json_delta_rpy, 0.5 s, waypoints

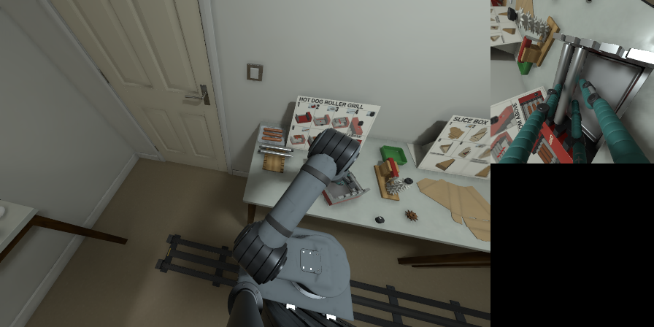R 485 -210 948, 32 -59 -74, -94 -7 -35, 44. Base. Camera 8 183 1674, 53 11 -84, 20 -98 0

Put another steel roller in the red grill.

{"arm": {"position": {"x": -6.2, "y": 44.9, "z": 38.0}, "rotation": {"roll": 5.7, "pitch": -3.0, "yaw": -6.9}}, "base": {"forward": 0.0, "left": -0.1, "turn_left": 0.0}}
